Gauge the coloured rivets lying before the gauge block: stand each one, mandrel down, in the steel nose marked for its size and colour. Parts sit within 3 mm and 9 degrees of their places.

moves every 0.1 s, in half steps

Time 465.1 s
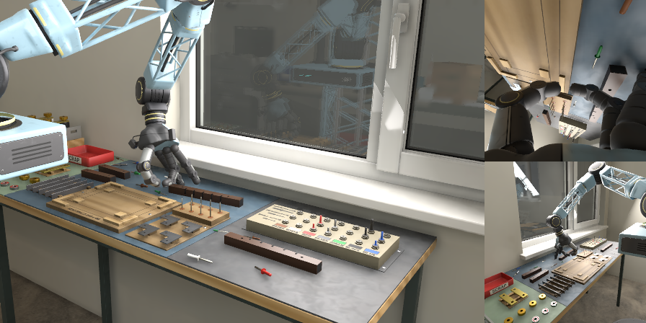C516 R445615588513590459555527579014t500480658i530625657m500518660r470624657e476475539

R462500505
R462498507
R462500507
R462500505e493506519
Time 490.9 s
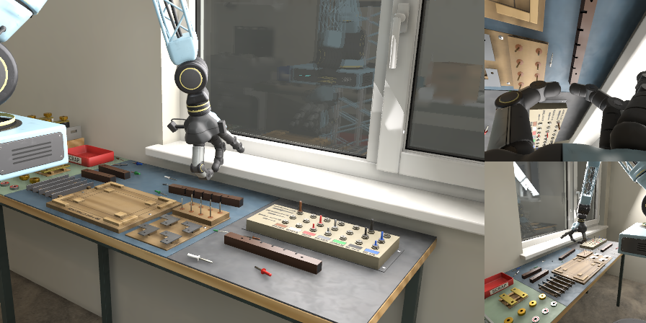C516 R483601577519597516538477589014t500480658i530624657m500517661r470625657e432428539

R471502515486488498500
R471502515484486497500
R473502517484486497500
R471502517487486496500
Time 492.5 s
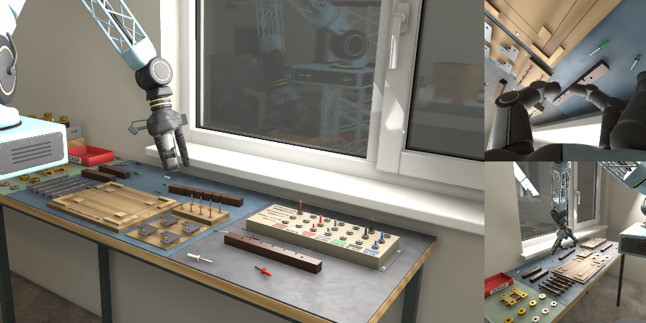C516 R455605592524594476492527596014t500480658i530624657m500517661r470625657e373448584

hold
hold
hold
hold
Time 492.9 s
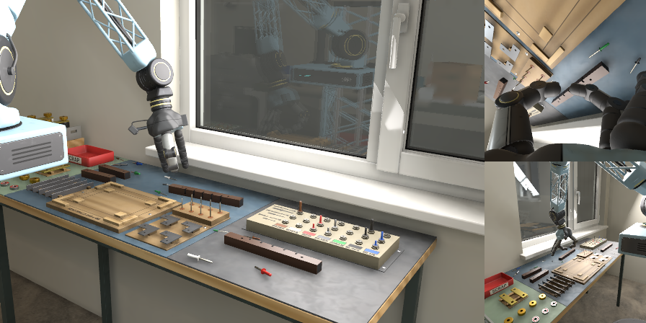C516 R455606592523594474491528596014t500480658i530624657m500517661r470625657e371450586

R500512488e497508508
R502522476e494518513
R501528470e491524517
R501526474e491526517
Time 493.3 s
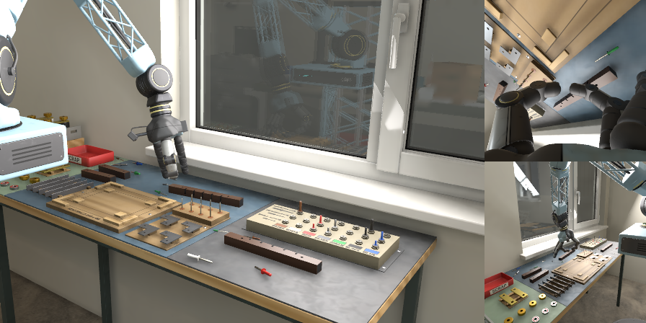C516 R455610588523594474491528596014t500480658i530624657m500517661r470625657e370454588

R502528486e488532522
R504530503e487538526
R504526513e488536524
R500520510e489528518
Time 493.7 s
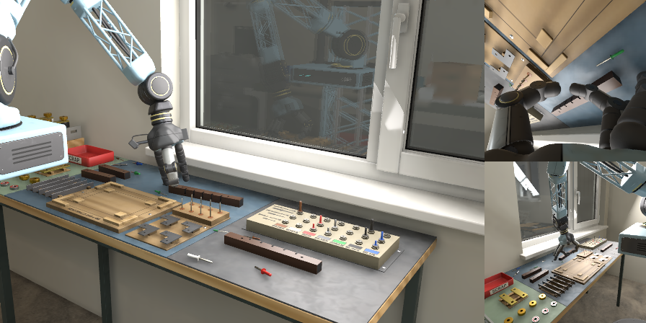C516 R456615588523594474491528596014t500480658i530624657m500517661r470625657e367460592

R501516504e490522512
R502514502e488518510
Ri500498502
Ri500498502
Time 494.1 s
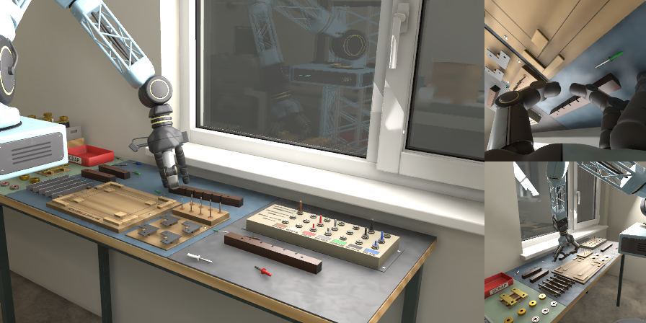C516 R456617589523594475491527596014t500480658i530624657m500517661r470625657e366464594

hold
R500502500
hold
R500494500
R500478500
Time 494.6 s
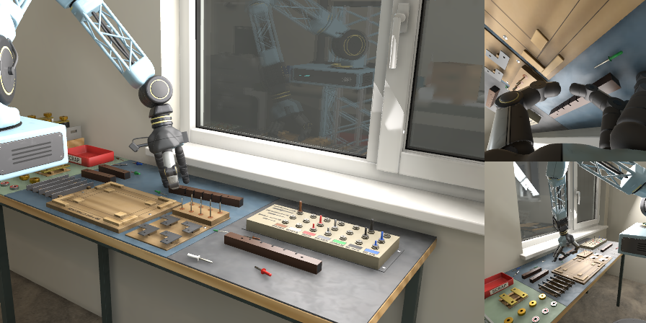C516 R456617589523594476491527596014t500480658i530623658m500517661r470625657e366463594

R504472509
R513482529i500502499
R516500535
R510514522
